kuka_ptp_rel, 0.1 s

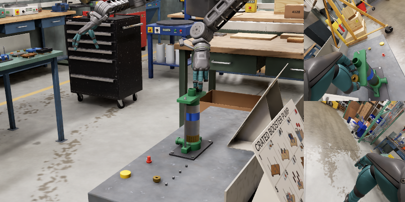R joints 68 44 -80 99 -138 66 -119, 613 -174 291, 0 0 -100, 100 0 0, 96, tips 15 -12 123, 21 106 124, 4 106 125, -13 107 122. L joints 41 115 -88 131 -152 58 -56, 250 588 237, 0 1 -100, -32 -95 -1, 18, tips 15 -29 124, 24 -61 125, 6 -63 126, -10 -43 55. Torso joints 469. Base. Camera 768 2034 663, -21 -93 -30, -97 23 -2

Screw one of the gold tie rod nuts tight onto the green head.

L: PTP_REL {A1 0.09, A2 -0.14, A3 0.13, A4 -0.02, A5 0.58, A6 0.57, A7 0.33}
L: GRIP(2.9)
L: SET_thumb({thumb_x 1.0, thumb_y 3.6, thumb_z 1.6})
L: SET_middle({middle_x -0.3, middle_y -1.2, middle_z 0.6})
